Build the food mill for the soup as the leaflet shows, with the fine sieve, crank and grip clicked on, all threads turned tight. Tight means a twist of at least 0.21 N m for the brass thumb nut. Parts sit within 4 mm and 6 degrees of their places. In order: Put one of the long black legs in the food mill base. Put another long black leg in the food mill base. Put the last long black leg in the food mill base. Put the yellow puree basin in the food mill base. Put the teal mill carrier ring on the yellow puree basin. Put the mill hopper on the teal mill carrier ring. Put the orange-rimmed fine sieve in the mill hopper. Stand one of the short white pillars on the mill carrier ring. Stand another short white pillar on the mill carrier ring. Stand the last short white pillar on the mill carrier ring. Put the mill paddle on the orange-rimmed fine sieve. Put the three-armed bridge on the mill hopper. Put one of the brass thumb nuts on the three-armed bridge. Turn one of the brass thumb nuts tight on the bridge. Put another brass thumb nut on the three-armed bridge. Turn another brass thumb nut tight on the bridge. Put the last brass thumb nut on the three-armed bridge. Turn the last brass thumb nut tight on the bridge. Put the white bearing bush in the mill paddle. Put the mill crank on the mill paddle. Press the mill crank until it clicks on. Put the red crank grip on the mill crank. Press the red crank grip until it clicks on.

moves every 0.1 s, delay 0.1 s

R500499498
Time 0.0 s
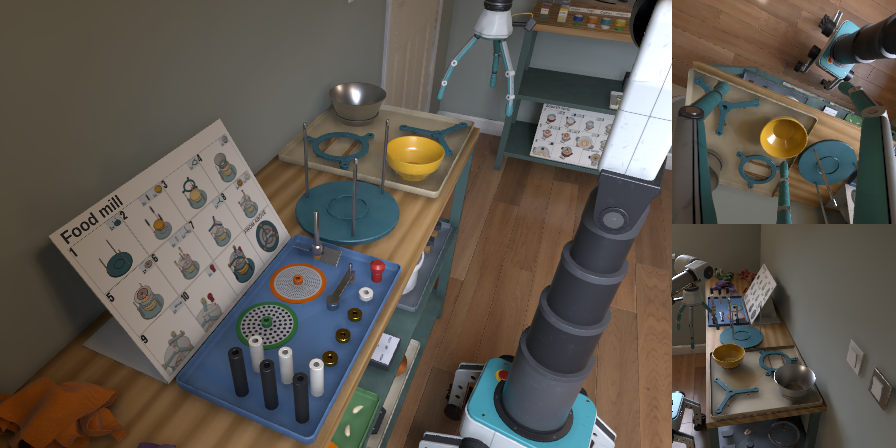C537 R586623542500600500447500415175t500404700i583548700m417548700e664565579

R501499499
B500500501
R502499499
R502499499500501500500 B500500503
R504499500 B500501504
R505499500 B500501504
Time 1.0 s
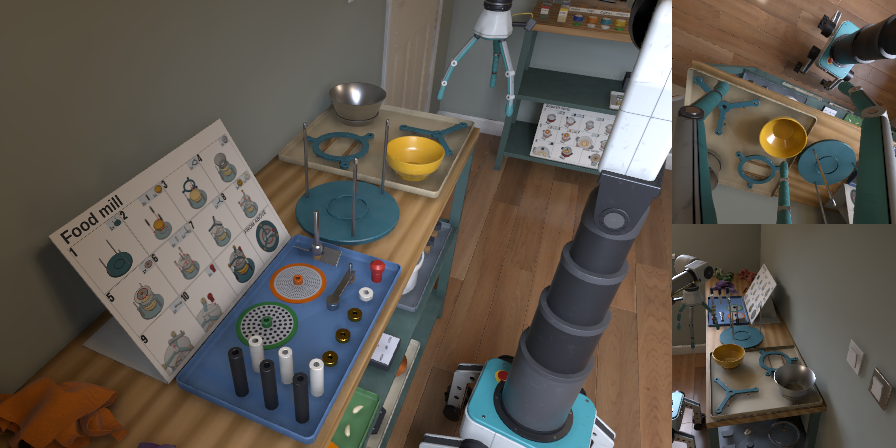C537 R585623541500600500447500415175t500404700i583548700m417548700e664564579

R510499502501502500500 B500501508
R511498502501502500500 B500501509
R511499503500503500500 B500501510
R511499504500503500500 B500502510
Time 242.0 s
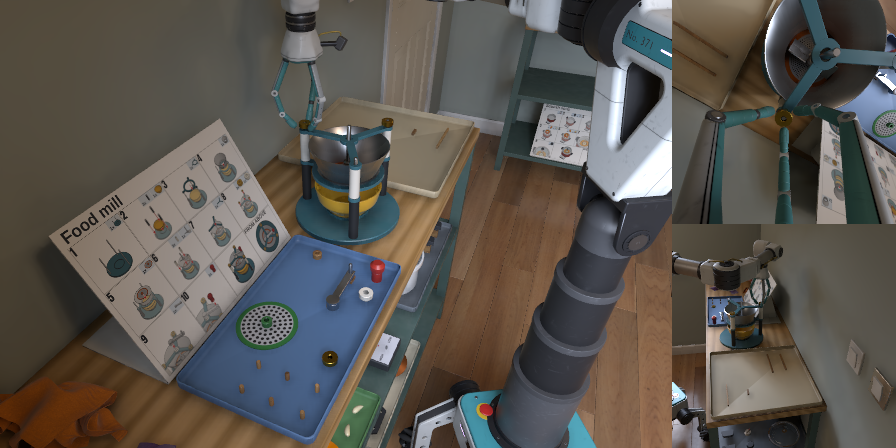C537 R481625509500600499474500403033t500477699i520512699m480511699e556558556

R501499499500417501500
R501498499500417501500t500499501
R502498498500417501500
R502498498500416500500
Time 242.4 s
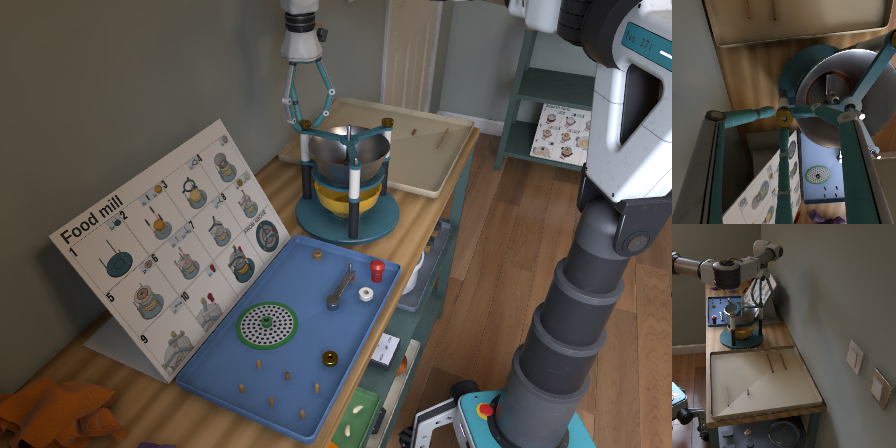C537 R480625509500600500559499419033t500477699i520512699m480511699e556558556

R502499498500416500500
R501499499500416500500
R501499499500417500500e503498502
R501498499500417501500
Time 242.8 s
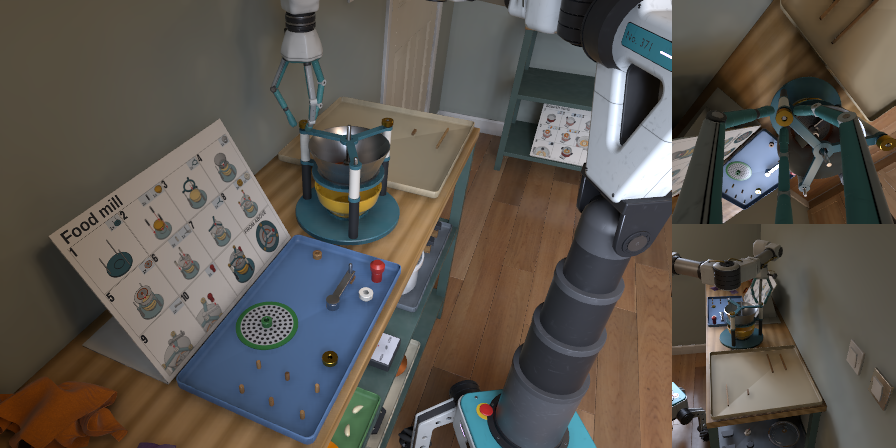C537 R481625509501600500600499496034t500476700i520512699m480511699e556558556

R501498499500417501500
R502498499500416501500
R502499499500416500500
R501499499500416500500
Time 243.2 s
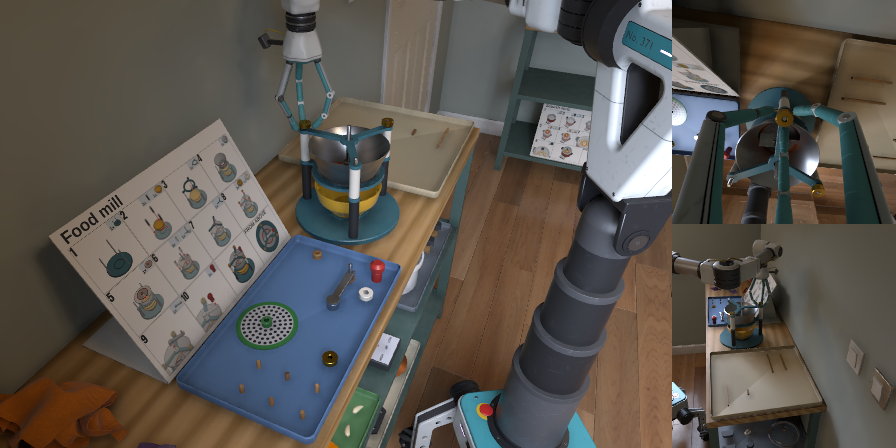C537 R480625509500600500566500575034t500476700i520512699m480511699e556558556

R501499499500417500500e501497501
R501498499500417500500
R501498499500417500500
R502498499500416500500
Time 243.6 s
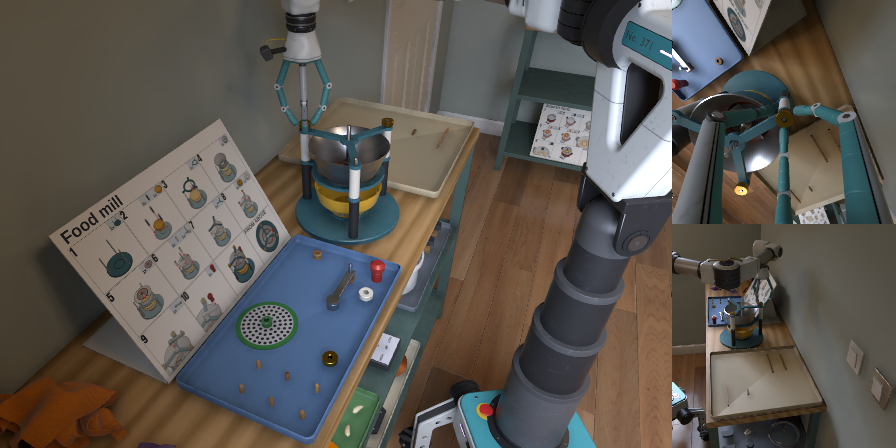C537 R480625509500600500482500598034t500476700i520512699m480511699e556557557

R501499499500416500500
R501499499500416500500t500504500i498499500m501499501
R502499499500417500500t500506500i496498500m503498501
R502499499500421500500t500506500i496498500m504498500
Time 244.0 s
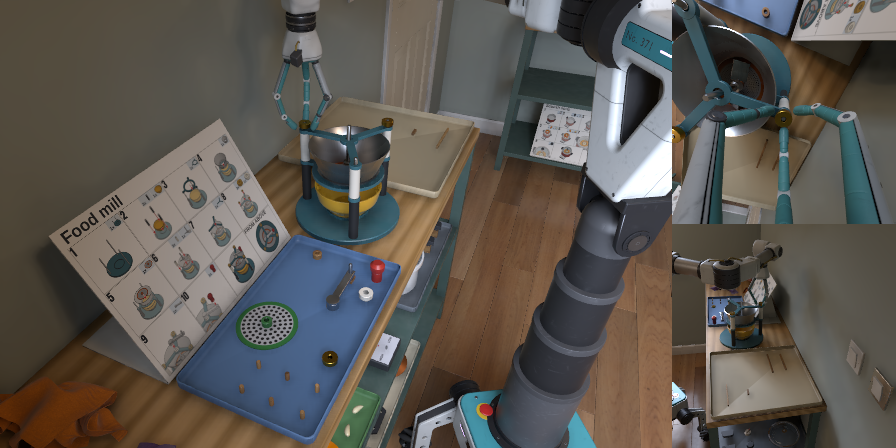C537 R480625509500600500412500547033t500477700i520511699m480511699e556557557

R502498499500442500500t500504500i496498500m505497500
R501498499500470500500t500505498i495497498m506497498
R501498499500510500500t500511496i487492495m514493495e501497501
R501499499500543500500t500517493i481488491m521489491
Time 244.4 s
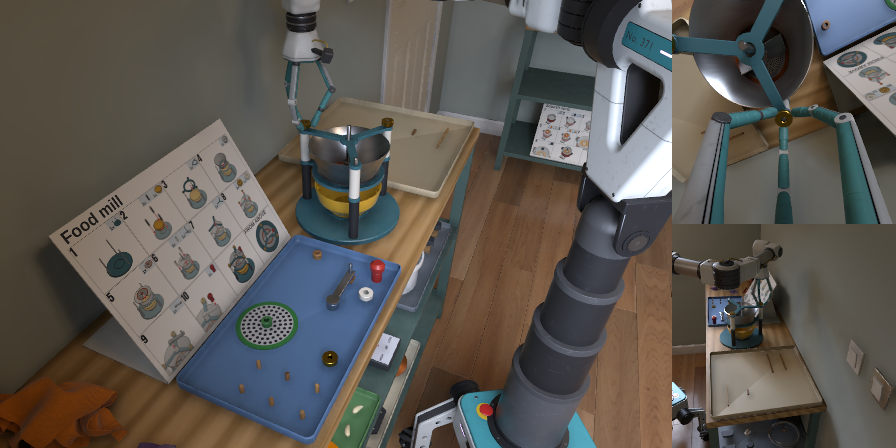C537 R481625509500600500402500481024t500482700i516510700m484509700e556558557

R501498499500566500500i480488492
R501498499500577500500t500517494i479489491m520487491
R501498499500581500500
R501498499500583500500i478491491m519486491
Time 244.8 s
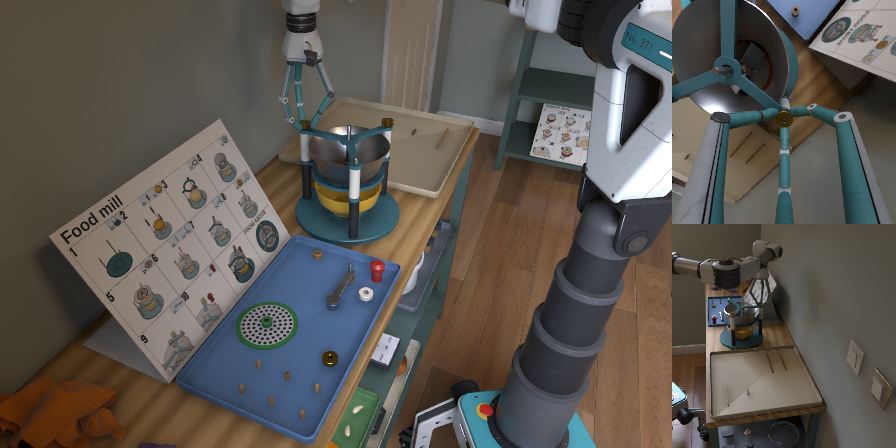C537 R481625509500600500406500535021t500484699i516507699m486510699e556557557

R501498499500584500500
R501498499501584500500e500499500
R501498499501584500500
R501498499501583500500
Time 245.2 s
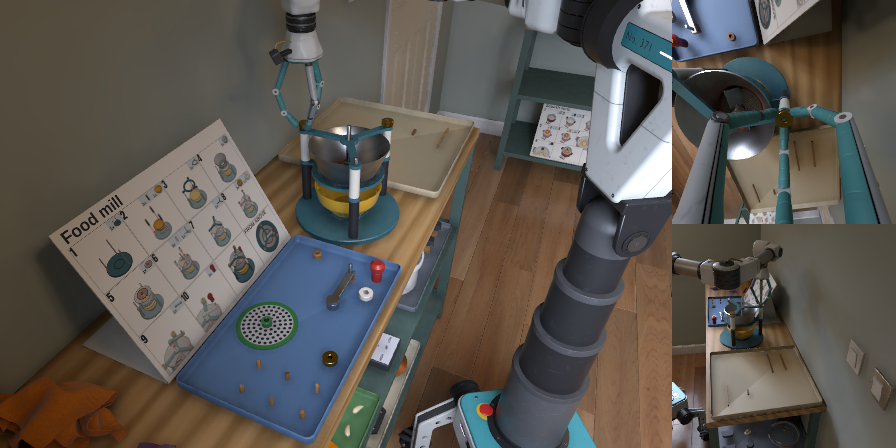C537 R481625509500600500468500595021t500484699i515508698m485509699e556558557

R502498499500583501500
R502498499500583501500
R502497499500584500500
R502498499500584500500e500500500
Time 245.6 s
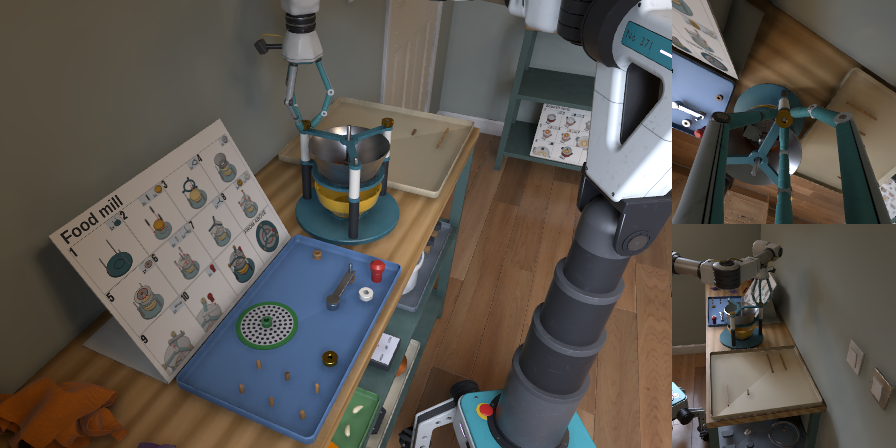C537 R480625509500600500554500584021t500484699i515508698m485509699e556558557

R502498498500584500500
R502498498500584500500
R502498498500583500500t500516495i478491492m520485491
R501498498500583500500e501499501
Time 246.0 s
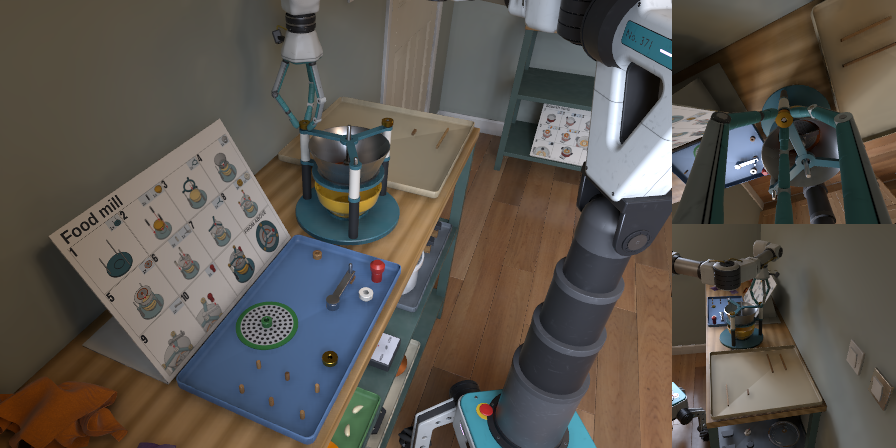C537 R480625510500600500600500510021t500484699i515508698m485509699e556558557

R501498498500583500500
R501497498500584500500
R501497498500584500500
R501498498500584500500
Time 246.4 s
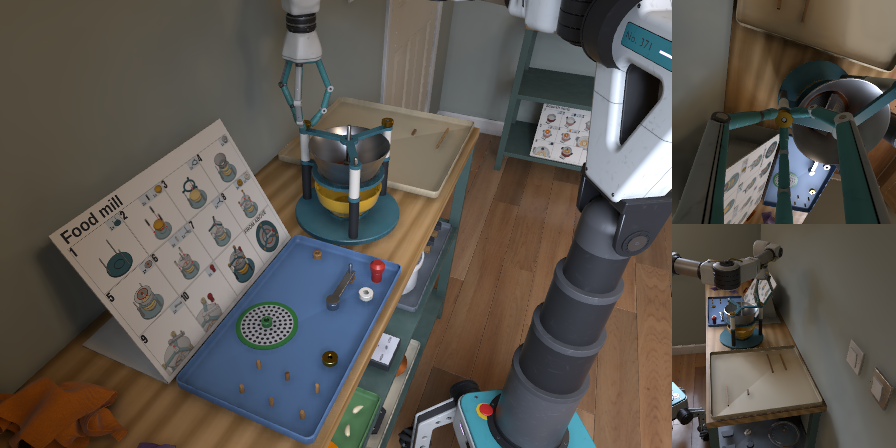C537 R481625510500600500570500429021t500484699i515508698m485509699e556558557

R501498498500583500500
R500498498500583500500e500499500
R500498498500583500500
R500498498500580500500
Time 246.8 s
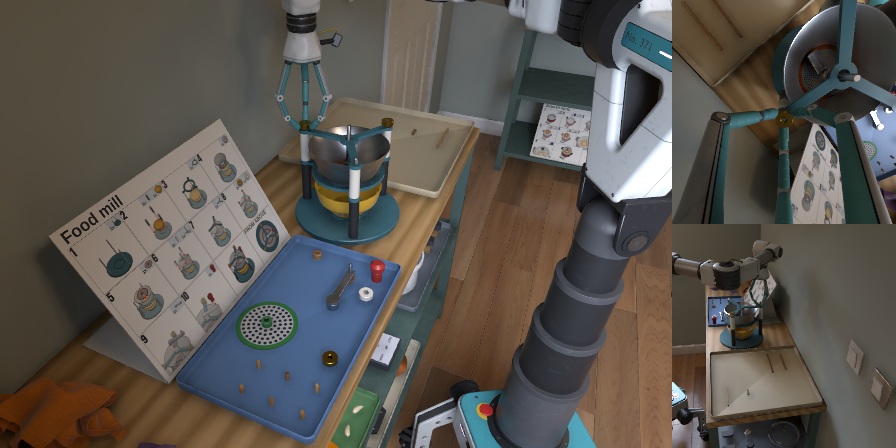C537 R481625510500600500488500401021t500484699i515508698m485509699e556558557

R500498498500559500500
R500498499500535500500
hold
hold
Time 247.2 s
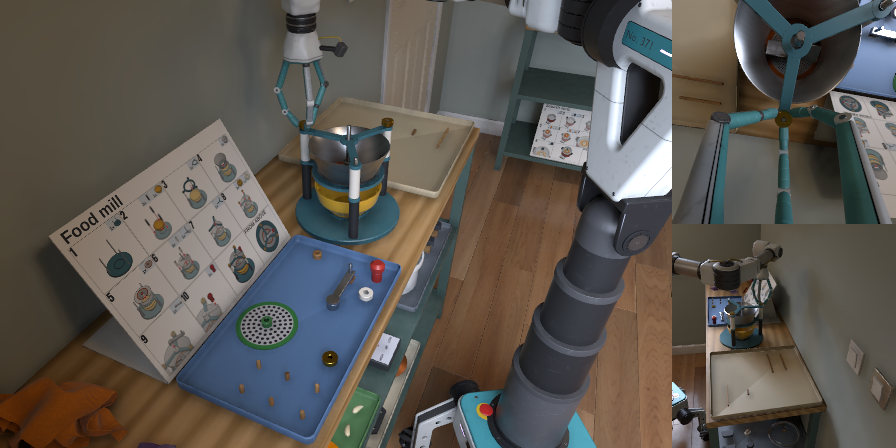C537 R481625509500600500427500432021t500483699i515508698m485508699e556558556

hold
hold
Rt500512496i483494494m516490494
Rt500504499i494498498m505496498
Rt500499500i501500500m499500500
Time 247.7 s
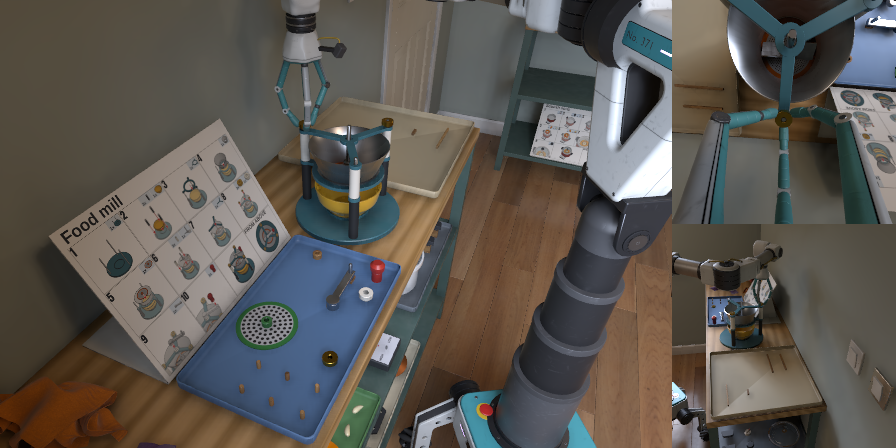C537 R481625509500600500424500436023t500482699i515509699m484508699e556558556

Rt500499500i501500500m499501500
R501498499t500499500i501501500m498501500
Rt500499500i501501500m498501500
Rt500498500i502502500m498501500
Rm498501500
hold
Rt500499500m499501500
R502499499500496500500t500498500i501500500
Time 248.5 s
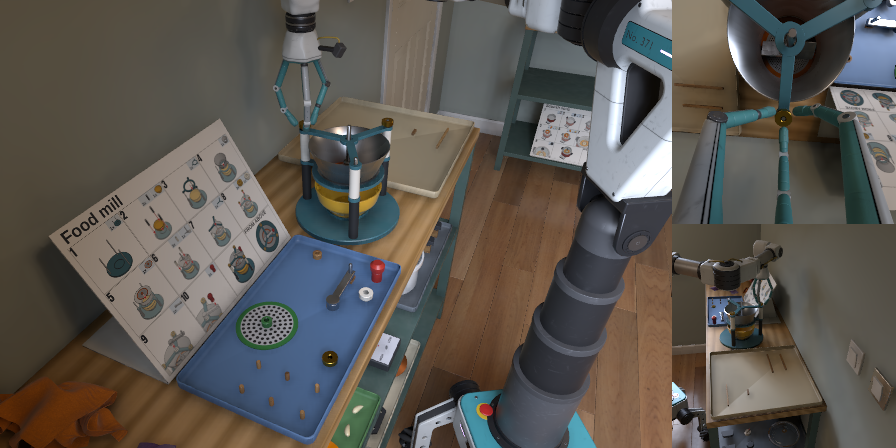C537 R480625509500600500424500435031t500479699i519511699m481510699e556558556

R501499499500475500500
R501498499500451500500
R501498499500432500500
R501498499500422500500
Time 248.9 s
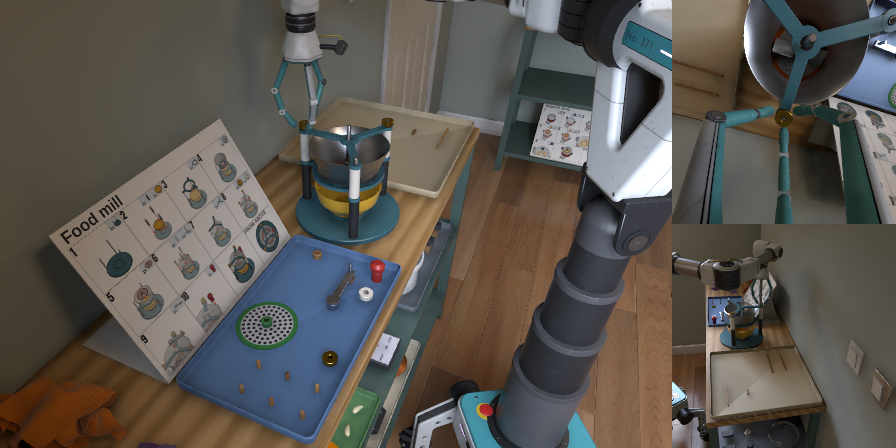C537 R480625509500600500446500416033t500477699i520511699m480511699e556558556

R502499499500419500500i501501500e501497501
R502499499500417500500
R502498498500417501500
R501498498500416501500
